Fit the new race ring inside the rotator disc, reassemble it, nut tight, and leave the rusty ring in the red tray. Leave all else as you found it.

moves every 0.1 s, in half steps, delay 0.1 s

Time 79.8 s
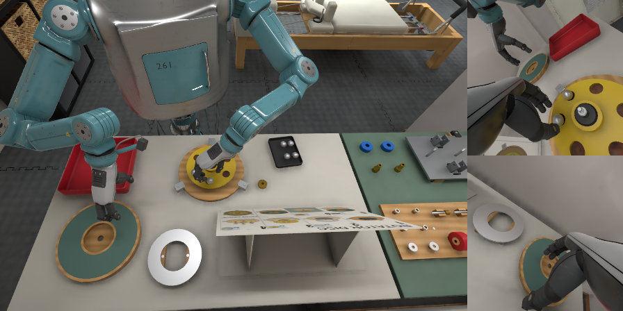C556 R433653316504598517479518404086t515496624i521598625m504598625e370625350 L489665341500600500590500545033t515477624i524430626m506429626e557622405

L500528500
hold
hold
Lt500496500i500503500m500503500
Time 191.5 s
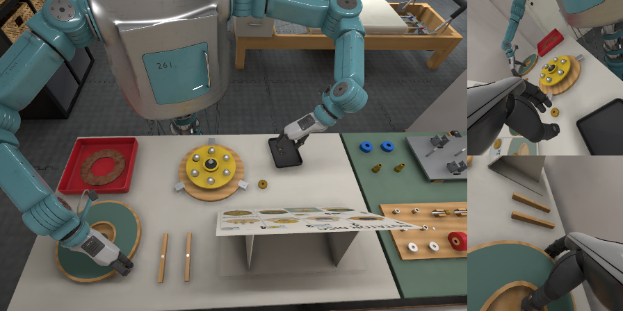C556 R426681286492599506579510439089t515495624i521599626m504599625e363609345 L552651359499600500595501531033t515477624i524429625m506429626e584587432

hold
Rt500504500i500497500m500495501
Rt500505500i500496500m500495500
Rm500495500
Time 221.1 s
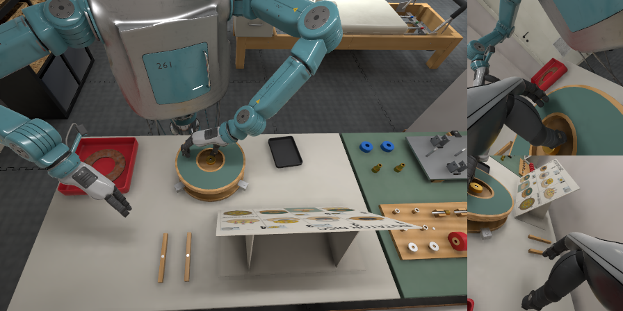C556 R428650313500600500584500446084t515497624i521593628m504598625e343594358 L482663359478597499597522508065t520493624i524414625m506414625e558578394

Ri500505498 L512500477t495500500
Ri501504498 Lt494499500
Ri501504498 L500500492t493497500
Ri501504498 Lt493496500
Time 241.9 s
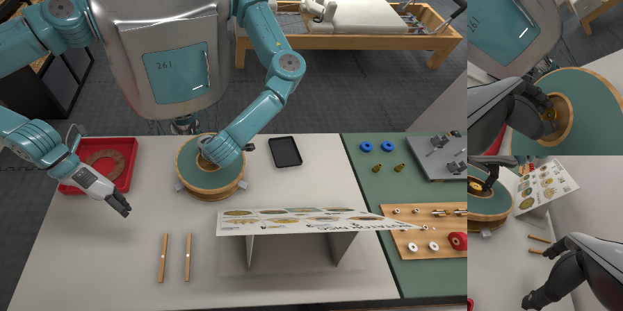C556 R428651313500600500584500446084t515497624i521593628m504598625e343593358 L489665355500600500552500415022t517472624i525434625m505435624e541604387

Ri501504498
Ri501504498
Ri501504498
Ri500504498
Ri500504498 L501500501500500500500t494472489i496515495m501510496
Ri500504498
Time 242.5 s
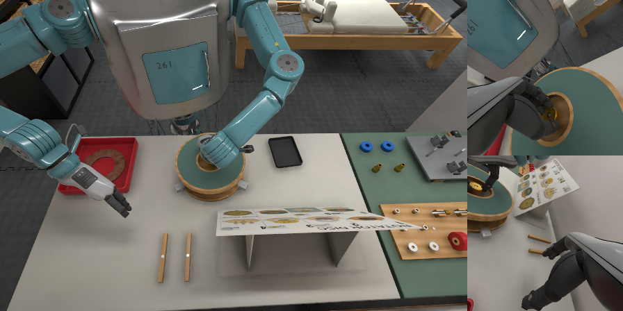C556 R428651313500600500584500446084t515497624i521593628m504598625e343593358 L489665355500600500549500413022t517472624i525434625m505436624e539604386

Ri500505498
Ri500505498
Ri500505498 L500500500500500500500
Ri500504498
Ri500504498
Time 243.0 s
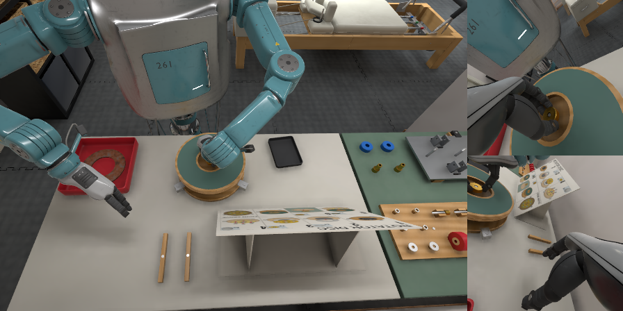C556 R428651313500600500584500446084t515497624i521593628m504598625e343593358 L489665355499600500551500414022t517472624i524434625m505435625e540604387

Ri500504498
Ri500504498
Ri501504498 L500500503t496486496i499508498m501505498
Ri501504498 L501498504500502497500t501500500i500501500m500501500
Ri501504498 L501498504500498497500t500501500i500499500m500499500
Ri500504498 L501496504500492497500t500501500i500498500m500498500
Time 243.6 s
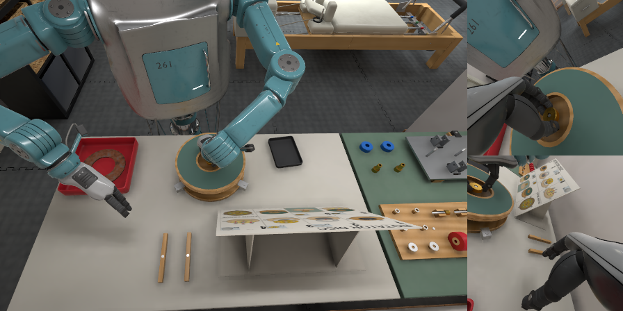C556 R428651313500600500584500446084t515497624i521593628m504598625e343593358 L489665355500600500551500414025t517474624i524433626m505435625e540604387

Ri500505498 L501486501500490500500t499501500i500497500m500497500
Ri500505498 L500470500500490500500i500496500m500497500
Ri500505498 L503450500500482500500t499504499i500496500m500494500
Ri500504498 L504430501500466500500t499504500m501496500
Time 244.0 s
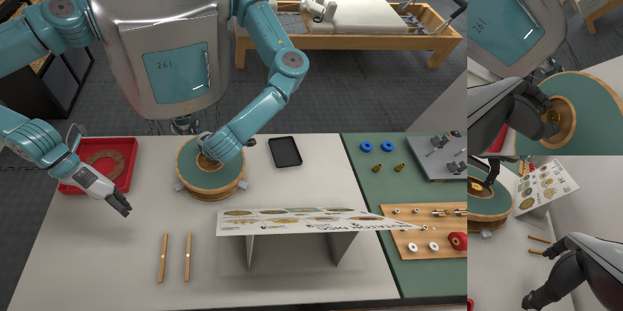C556 R428650313500600500584500446084t515497624i521593628m504598625e343593358 L489661356500600500557499418030t517476625i524430626m505432625e542603387

Ri500504498 L527430502500452500500t499503500
Ri500504498 L562448503500444500500
Ri500504498 L590470504501442501500
Ri500504498 L605486504500444503500
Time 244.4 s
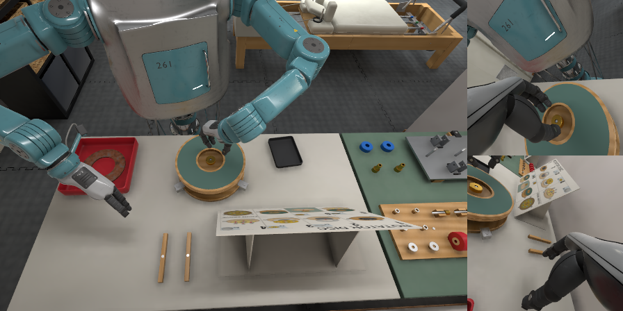C556 R428650313500600500584500446084t515497624i521593628m504598625e343593358 L495649356501600499579499438036t516479624i524428626m506428625e555597393

Ri500504498 L607494504500448500500
Ri501504498 L609496505500448500500
Ri501505498 L609496505500448500500
Ri501505498 L609496505500448500500
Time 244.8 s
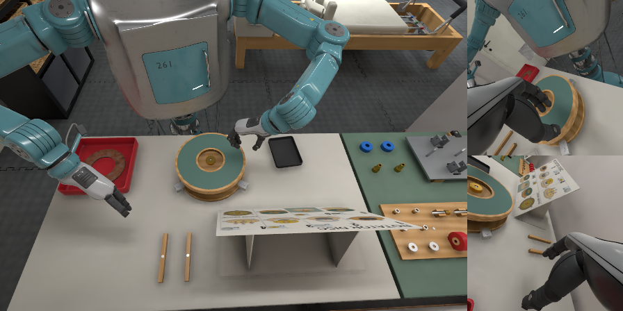C556 R428651313500600500584500446084t515497624i521593628m504598625e343593358 L520647357500600499598500478036t516479624i524428626m506428625e572595410

Ri500505498 L609496505500450500500
Ri500504498 L609496505500450500500
Ri500504498 L599496504500454500500
Ri500504498 L581498502500462500500
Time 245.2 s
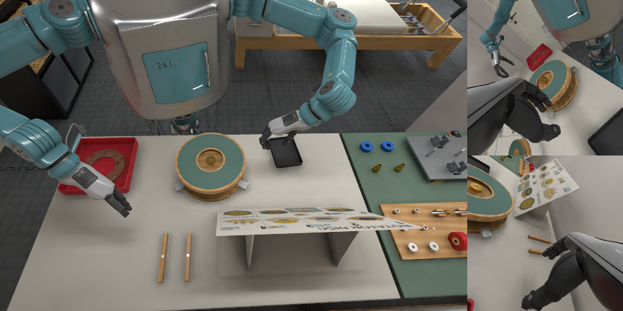C556 R428650313500600500584500446084t515497624i521593628m504598625e343593358 L542646358500600499599500515036t516479624i524428626m506428625e581594426

Ri500504498 L551498500501476499500
Ri500504498 L523500500
Ri500504498
Ri500504498 L500500500500500500500
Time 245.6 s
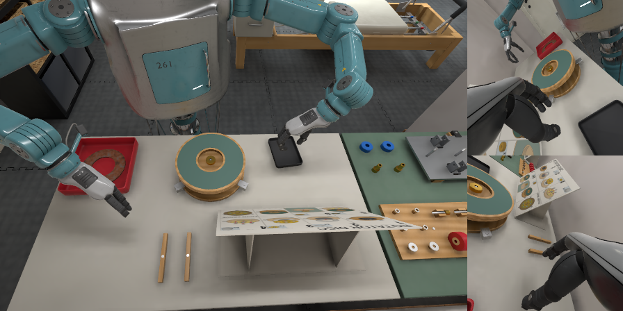C556 R428650313500600500584500446084t515497624i521593628m504598625e343593358 L551645358500600500596500529036t516479624i524428626m506428625e583593432

Ri500505498
Ri500505498
Ri501505498
Ri501504498
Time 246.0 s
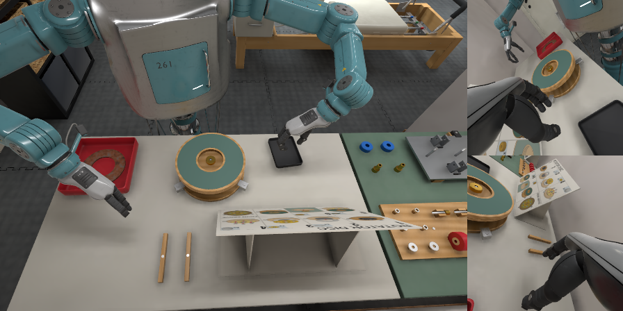C556 R428650313500600500584500446084t515497624i521593628m504598625e343593358 L551645358500600500596500529036t516479624i524428626m506428625e583593432

Ri501504498
Ri500504498
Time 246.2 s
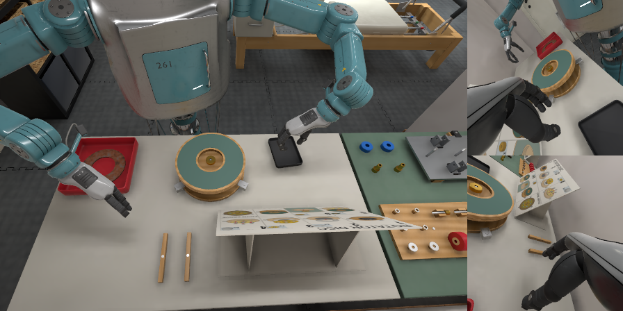C556 R428650313500600500584500446084t515497624i521593628m504598625e343593358 L551645358500600500596500529036t516479624i524428626m506428625e583593432

Ri500504498
Ri500504498
Ri500504498
Ri500504498
Ri500505498
Ri500505498
Ri500505498
Ri500504498
Ri500504498
Ri501504498
Ri501504498
Ri500504498
Ri500504498
Ri500504498
Ri500504498
Ri500505498
Ri500505498
Ri501505498
Ri501504498
Ri500504498
Ri500504498
Ri500504498
Ri500504498
Ri500504498
Ri500504498
Ri500505498
Ri501505498
Ri501505498
Ri501504498
Ri500504498
Ri500504498
Ri500504498
Ri500504498
Ri500504498
Ri500504498
Ri500505498
Ri500505498
Ri500505498
Ri500504498
Ri501504498
Ri501504498
Ri501504498
Ri500504498
Ri500504498
Ri500504498
Ri500504498
Ri500505498
Ri500505498
Ri500505498
Ri500504498
Ri500504498
Ri500504498
Ri501504498
Ri501504498
Ri501504498
Ri500504498
Ri500505498
Ri500505498
Ri500505498
Ri500504498
Ri500504498
Ri500504498
Ri500504498
Ri500504498
Ri500504498
Ri501504498
Ri501505498
Ri501505498
Ri500505498
Ri500504498
Ri500504498
Ri500504498
Ri500504498
Ri500504498
Ri500504498
Ri500504498
Ri500504498
Ri500505498
Ri501505498
Ri501505498
Ri501504498
Ri500504498
Ri500504498
Ri500504498
Ri500504498
Ri500504498
Ri500504498
Ri500505498
Ri500505498
Ri500505498
Ri500504498
Ri501504498
Ri501504498
Ri501504498
Ri500504498
Ri500504498
Ri500504498
Ri500505498
Ri500505498
Ri500505498
Ri500504498
Ri500504498
Ri500504498
Ri500504498
Ri501504498
Ri501504498
Ri500504498
Ri500504498
Ri500505498
Ri500505498
Ri500505498
Ri500504498
Ri501504498
Ri501504498
Ri500504498
Ri500504498
Ri500504498
Ri500504498
Ri500505498
Ri500505498
Ri500505498
Ri501504498
Ri501504498
Ri501504498
Ri500504498
Ri500504498
Ri500504498
Ri500504498
Ri500505498
Ri500505498
Ri500505498
Ri500504498
Ri500504498
Ri500504498
Ri501504498
Ri501504498
Ri501504498
Ri500504498
Ri500504498
Ri500505498
Ri500505498
Ri500505498
Ri500504498
Ri500504498
Ri500504498
done
